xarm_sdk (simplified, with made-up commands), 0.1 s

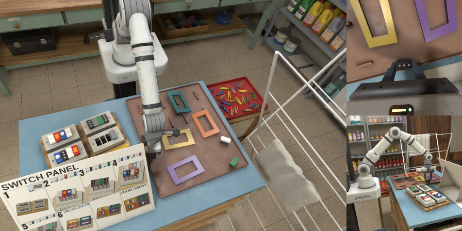R 640 -35 898, 0 0 -100, 98 -18 0, 44. Base. Camera 1052 -190 1779, -51 28 -81, 35 93 10
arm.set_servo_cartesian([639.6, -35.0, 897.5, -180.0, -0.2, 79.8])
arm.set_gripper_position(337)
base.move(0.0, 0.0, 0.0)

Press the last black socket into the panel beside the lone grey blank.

arm.set_servo_cartesian([627.2, -35.0, 930.0, -180.0, -0.2, 83.2])
arm.set_gripper_position(268)
base.move(-0.2, 0.0, 0.0)
